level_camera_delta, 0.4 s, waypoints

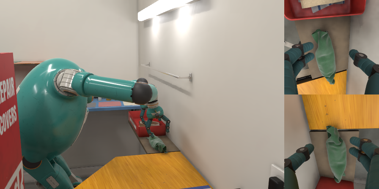R 92 460 1394, 23 97 7, -96 24 -17, 69, tips 0 -44 146, 12 43 147, -12 43 147. L 61 452 1588, 27 96 3, 96 -27 7, 69, tips 0 44 145, 12 -43 146, -12 -43 147. Base. Camera 1276, 0 18 98, 100 0 0

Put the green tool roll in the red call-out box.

R503500509498502497501t500500500i500501500m500500500 L503511486499491503501t500500500i500500500m500500500
